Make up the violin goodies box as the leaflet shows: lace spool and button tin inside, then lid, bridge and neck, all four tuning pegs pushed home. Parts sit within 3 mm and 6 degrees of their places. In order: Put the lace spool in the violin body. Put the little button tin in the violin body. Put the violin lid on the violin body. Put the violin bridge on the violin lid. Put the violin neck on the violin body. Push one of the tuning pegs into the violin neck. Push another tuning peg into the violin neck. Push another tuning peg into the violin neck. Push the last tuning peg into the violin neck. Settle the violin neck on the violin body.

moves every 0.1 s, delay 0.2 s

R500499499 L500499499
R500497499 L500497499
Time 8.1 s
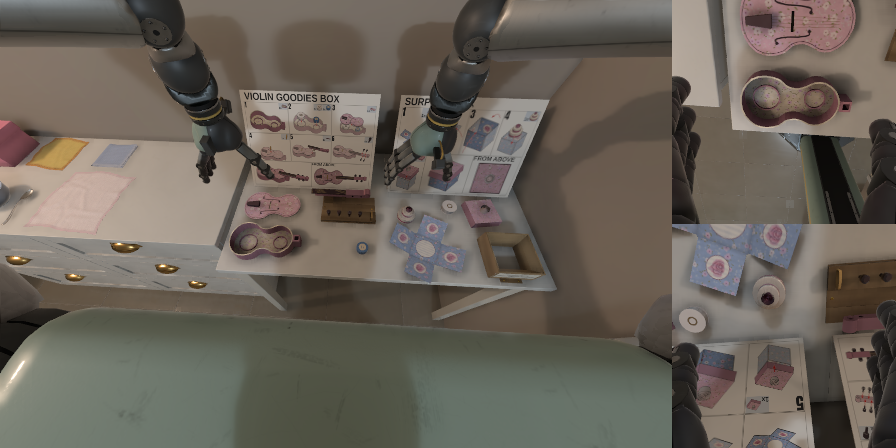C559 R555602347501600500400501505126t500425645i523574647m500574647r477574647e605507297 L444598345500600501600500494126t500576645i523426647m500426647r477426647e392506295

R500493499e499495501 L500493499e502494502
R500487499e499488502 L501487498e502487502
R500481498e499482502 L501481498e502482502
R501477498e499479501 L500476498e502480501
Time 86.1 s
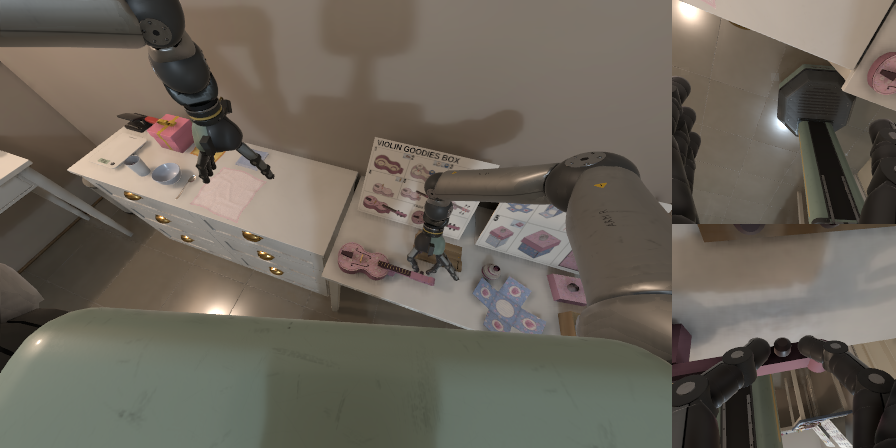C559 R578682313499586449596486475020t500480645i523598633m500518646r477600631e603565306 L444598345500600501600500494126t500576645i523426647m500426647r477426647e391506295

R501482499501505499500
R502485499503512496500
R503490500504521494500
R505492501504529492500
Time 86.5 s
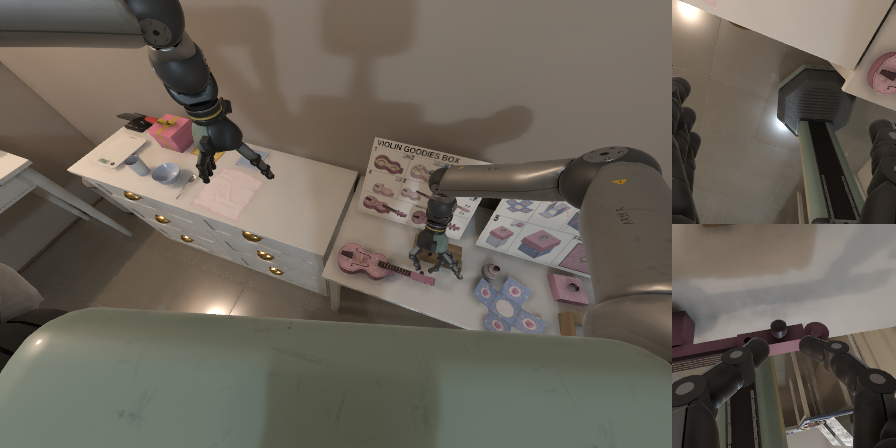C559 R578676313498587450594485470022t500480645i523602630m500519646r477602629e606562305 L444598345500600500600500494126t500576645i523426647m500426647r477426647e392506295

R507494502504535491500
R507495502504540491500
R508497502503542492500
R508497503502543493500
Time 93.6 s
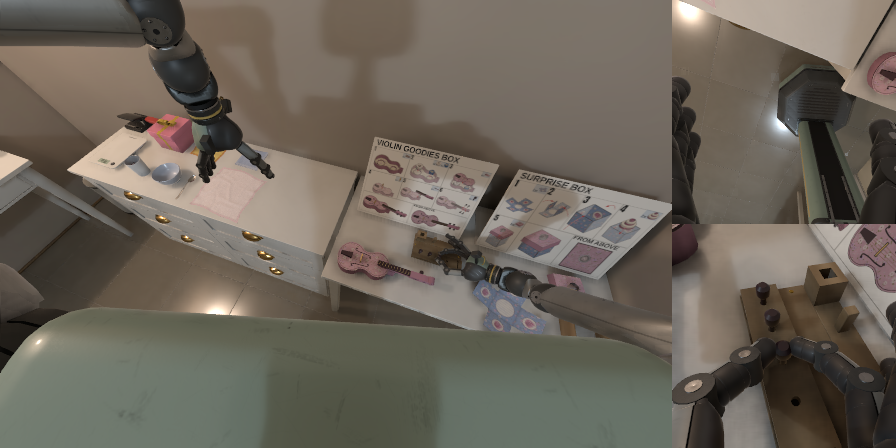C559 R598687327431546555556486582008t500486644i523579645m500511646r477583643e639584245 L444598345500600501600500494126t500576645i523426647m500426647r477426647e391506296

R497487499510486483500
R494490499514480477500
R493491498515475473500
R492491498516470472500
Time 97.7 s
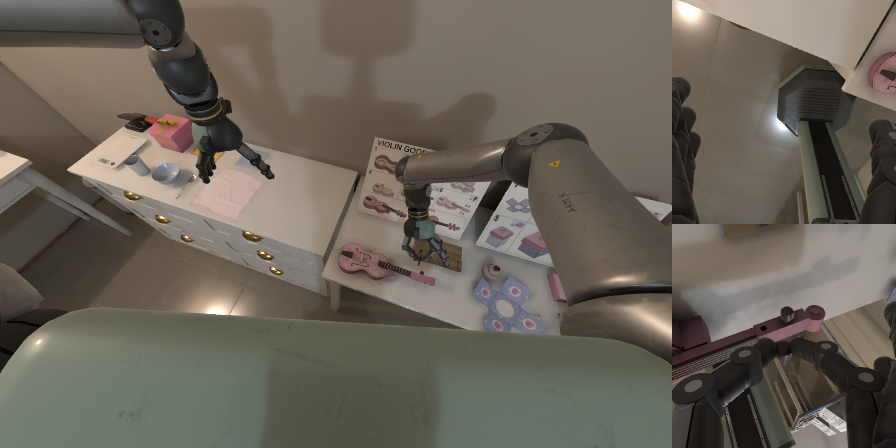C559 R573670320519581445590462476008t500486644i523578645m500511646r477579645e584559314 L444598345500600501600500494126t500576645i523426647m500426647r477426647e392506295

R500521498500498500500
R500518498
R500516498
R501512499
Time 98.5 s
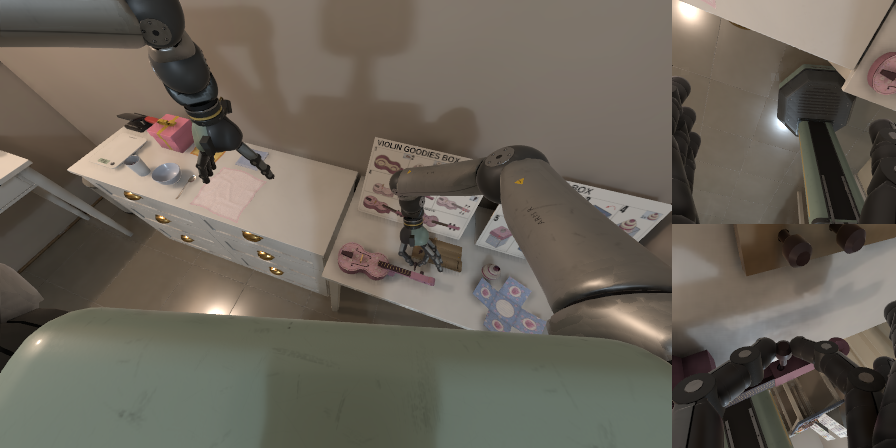C559 R573682320520581445590462478008t500486644i523578645m500512646r477578645e578569314 L444598345500600501600500494126t500576645i523426647m500426647r477426647e392506295

R500500497499502501500
R499501495498504501500
R499500494499503500500
R499499494
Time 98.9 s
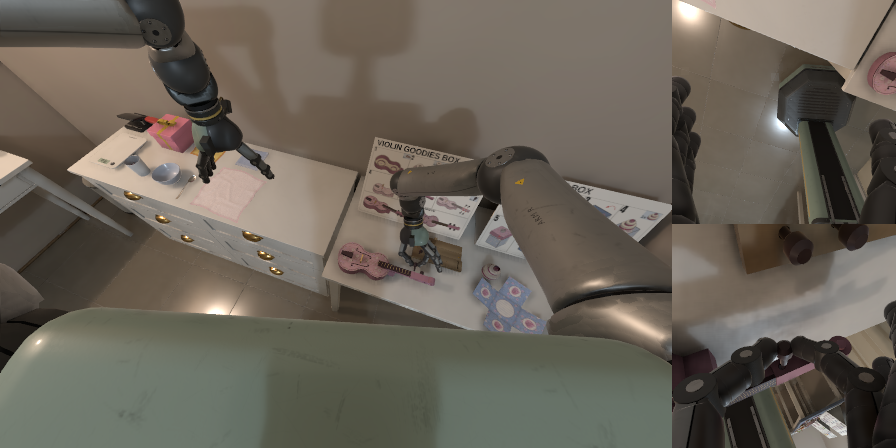C559 R573683320518581444590463476008t500487644i523578645m500512646r477578645e579569314 L444598345500600501600500494126t500576645i523426647m500426647r477426647e392506295

R499499495
R499499496
R500499496
R501499496
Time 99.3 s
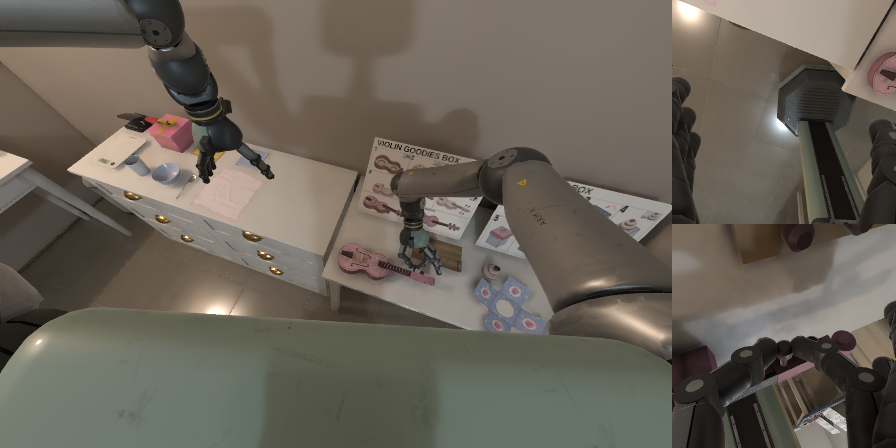C559 R572683318518580443589463475008t500487644i523578645m500512646r477578645e580569313 L444598345500600501600500494126t500576645i523426647m500426647r477426647e392506295

R500499496
R499498497
R498499497
R498499497
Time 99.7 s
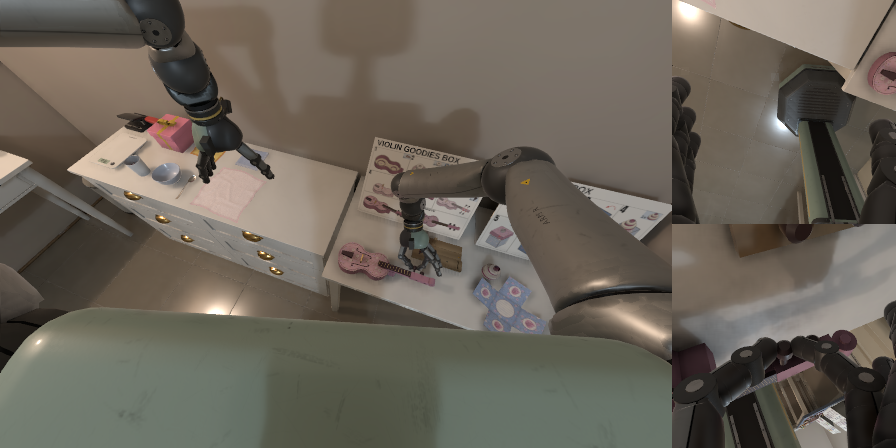C559 R572683317518580443589463475008t500487644i523578645m500512646r477578645e581569313 L444598345500600500600500494126t500576645i523426647m500426647r477426647e392506295

R499500496
R500500495
R499500492
R499499492
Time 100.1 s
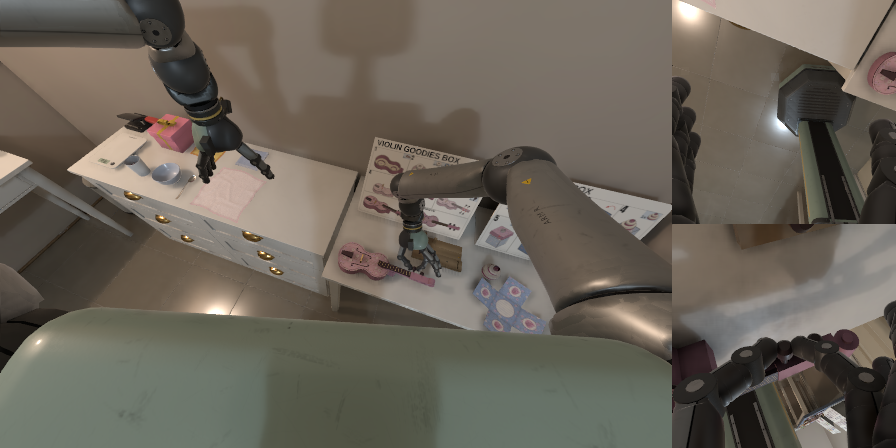C559 R571683316518580443589463475008t500487644i523578645m500512646r477578645e581569313 L444598345500600501600500494126t500576645i523426647m500426647r477426647e392506295

R499499494
hold
hold
hold
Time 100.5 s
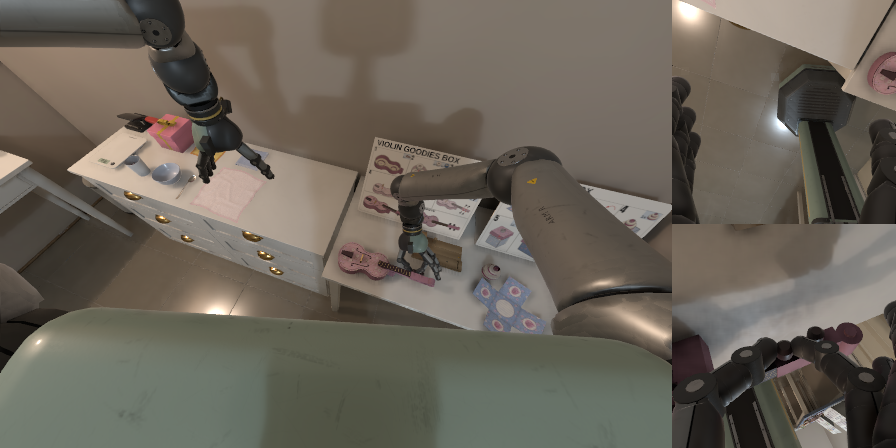C559 R570683314518580443589463475008t500487644i523578645m500512646r477578645e583568313 L444598345500600501600500494126t500576645i523426647m500426647r477426647e392506295

Rt500506497m500490496
R501499499t500501500m500499500
Rt500499500m500501500
hold
Rt500499500m500500499
Rt500499500m500501500
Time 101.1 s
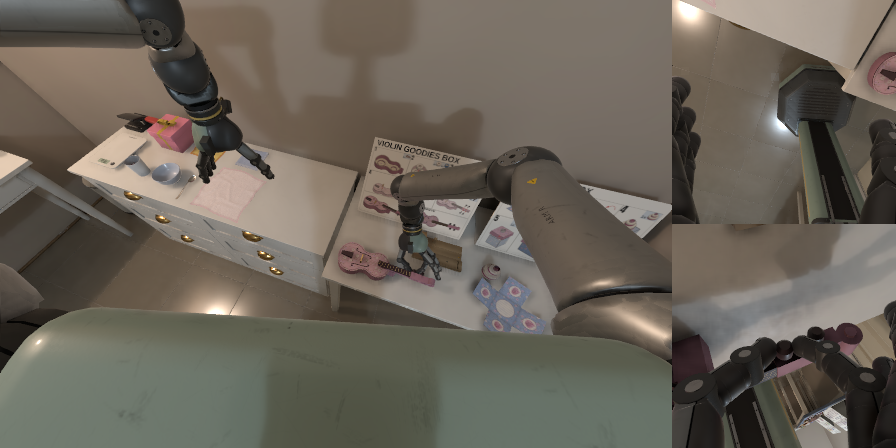C559 R571683314518580443589463475010t500486645i523578645m500514647r477578645e583568313 L444598345500600501600500494126t500576645i523426647m500426647r477426647e392506295

Rt500496500m500504500
Rt500495500m500505500
Rt500497500
Rm500504500
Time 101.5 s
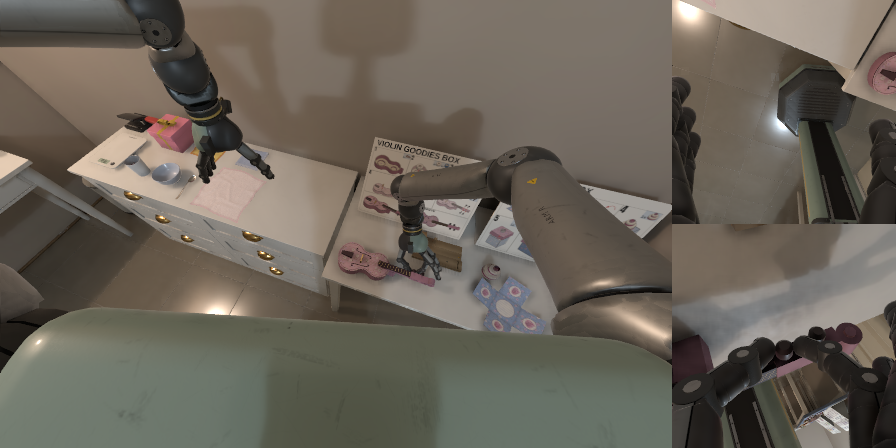C559 R571683314518580443589463475013t500484645i523578645m500515647r477578645e583568313 L444598345500600501600500494126t500576645i523426647m500426647r477426647e392506295

R501499500m500503500
R502498501t500501499
R502497501
Rm500500501
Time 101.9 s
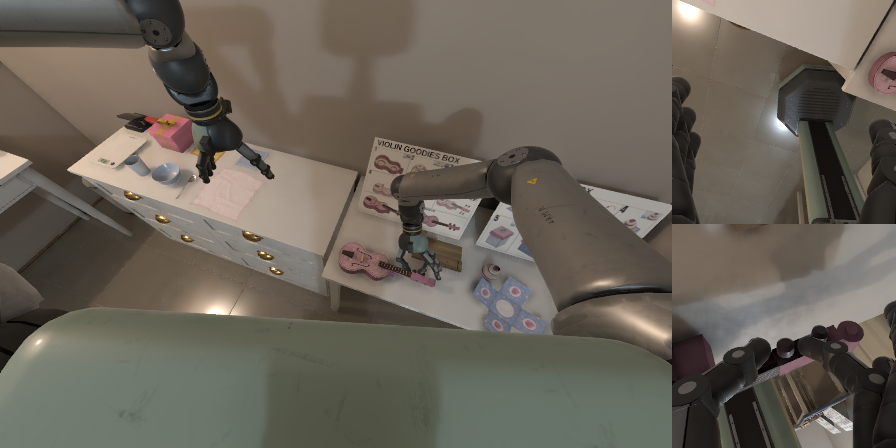C559 R571683314518580443589463475020t500481645i523578645m500519646r477578645e583568313 L444598345500600501600500494126t500576645i523426647m500426647r477426647e392506295

Rt500499500i500510495m500499500r500510495
R500499499i500514492r500516491
Ri500513492m500499500r500513493
Rt500499501i500512492r500511493
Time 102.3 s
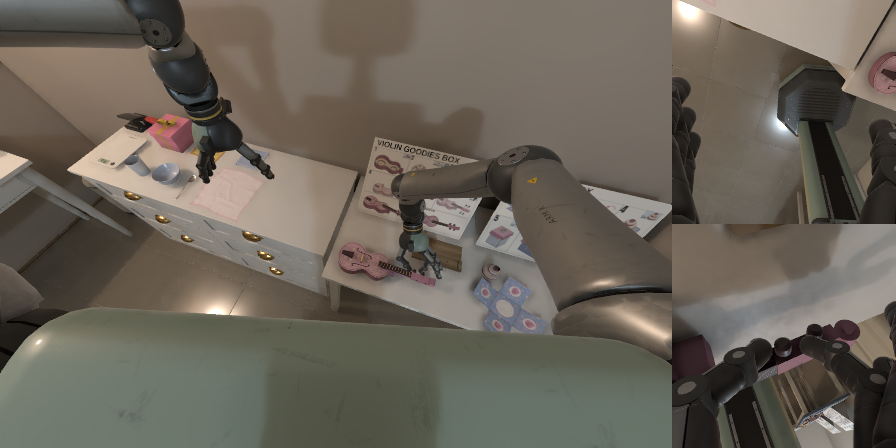C559 R571682315518580443589463475020t500482644i523580644m500520647r477580644e583568313 L444598345500600501600500494126t500576645i523426647m500426647r477426647e392506295

R501494499t500498501i500510493r500509493
R501486499i500508494r500508494
R501482499502504499500i500505495r500506495
R501485499505511496500i500504497
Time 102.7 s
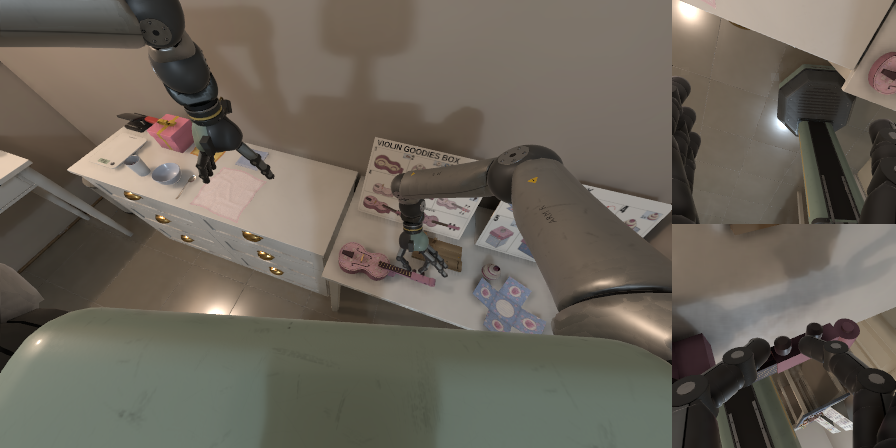C559 R571681315518580443589463475021t500480645i523596634m500519647r477596635e583567313 L444598345500600500600500494126t500576645i523426647m500426647r477426647e392506295

R503490500508520493500r500501499
R505492501510528492500r500503497
R507493502511534491500
R508495503511538490500
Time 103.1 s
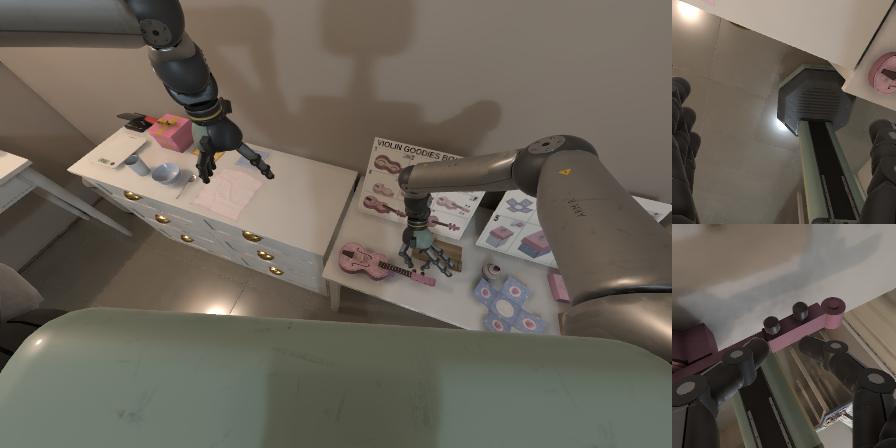C559 R571675315514583446582460458021t500480645i523602629m500519647r477600632e592562311 L444598345500600500600500494126t500576645i523426647m500426647r477426647e392506295

R508496503511540491500
R508497503510542492500
R508498503508543494500e534500475
R507499503506542495500
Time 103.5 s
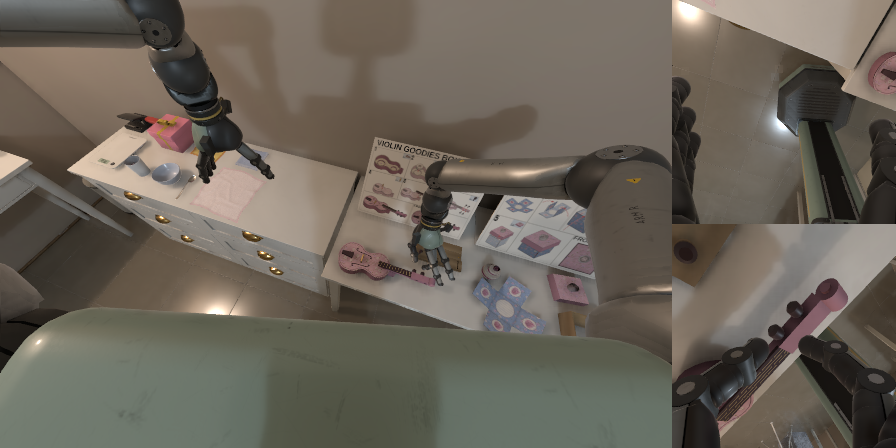C559 R574673317499591458541462417021t500479645i523602629m500519647r477600631e610561302 L444598345500600500600500494126t500576645i523426647m500426647r477426647e391506295

R507499503504543497500
R507499502503543499500
R507499502502544500500
R507499502500544502500
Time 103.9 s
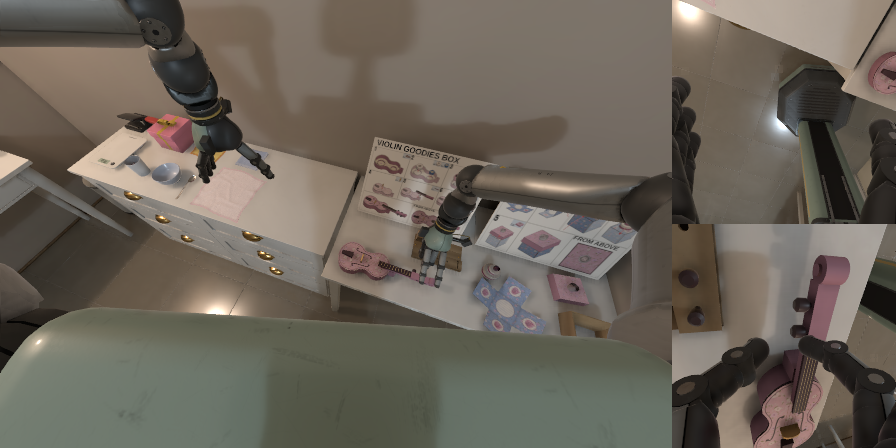C559 R576673319483595473478470407021t500479645i523602629m500519647r477600631e624561290 L444598345500600501600500494126t500576645i523426647m500426647r477426647e391506295

R507500501499542504500
R507500502497543505500
R506500502496543507500e515502471
R506501502495542509500e513501472
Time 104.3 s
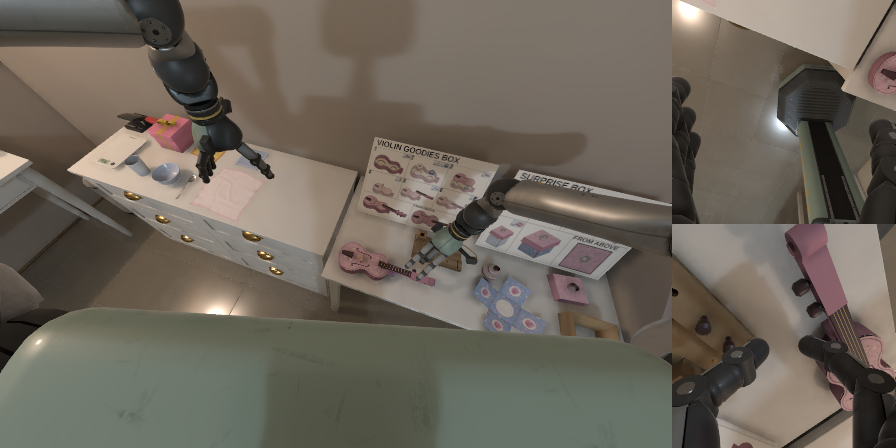C559 R579673321470595488431470434021t500479645i523602629m500519647r477600631e635563275 L444598345500600501600500494126t500576645i523426647m500426647r477426647e391506295

R506501502494541511500e511502474
R506500502492540513500
R506501501491539514500
R506501502490539516500
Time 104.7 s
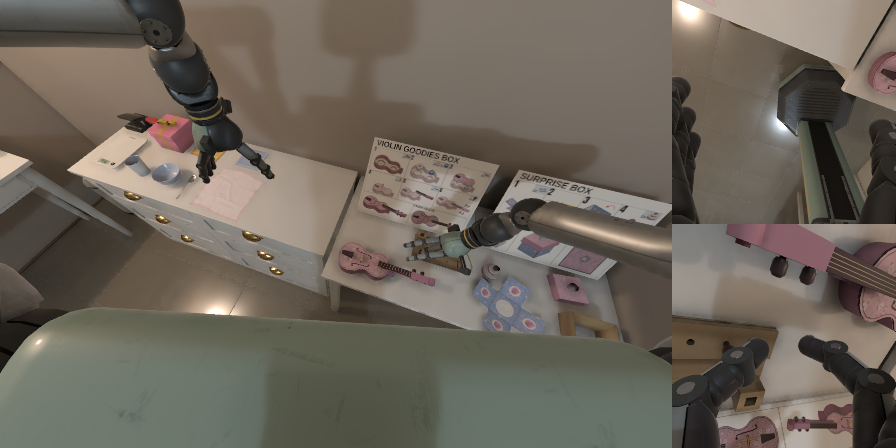C559 R582673323455589507411455498021t500479645i523602629m500519647r477600631e641564263 L444598345500600500600500494126t500576645i523426647m500426647r477426647e391506295

R505501502489538518500
R506501502488537519500
R506501502487535520500
R506502503486535523500
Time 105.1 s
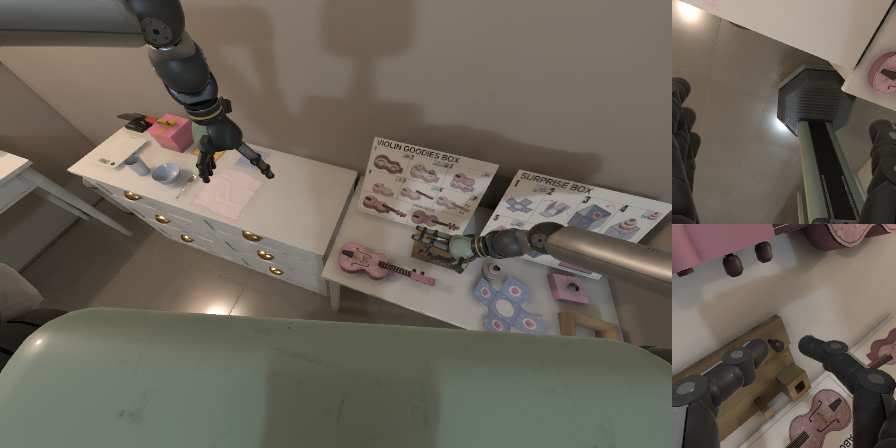C559 R584674325444579524439441553021t500479645i523602629m500519647r477600631e644566253 L444598345500600501600500494126t500576645i523426647m500426647r477426647e391506295

R506502503486533524500
R507502503485532526500
R507502503485529526500
R506502503485526526500
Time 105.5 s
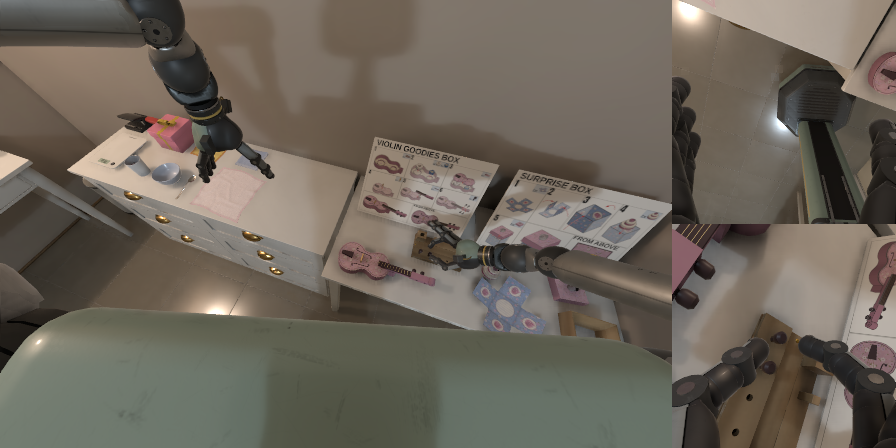C559 R587675327436566539496446584021t500479645i523602629m500519647r477600631e644568247 L444598345500600501600500494126t500576645i523426647m500426647r477426647e391506296

R505502503486522524500
R505502503488517520500e495513500
R504501502493511513500e496509502
R501500501497505506500
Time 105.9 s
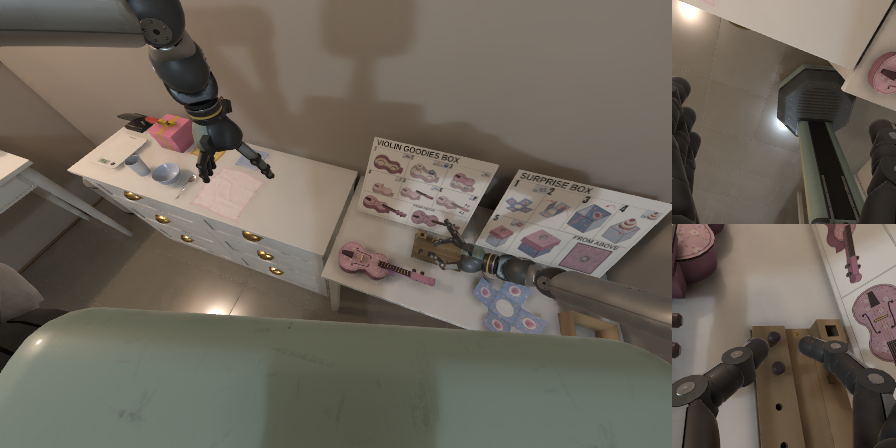C559 R590675329431551552545474585021t500479645i523602629m500519647r477600631e643574244 L444598345500600501600500494126t500576645i523426647m500426647r477426647e391506296

hold
hold
hold
hold
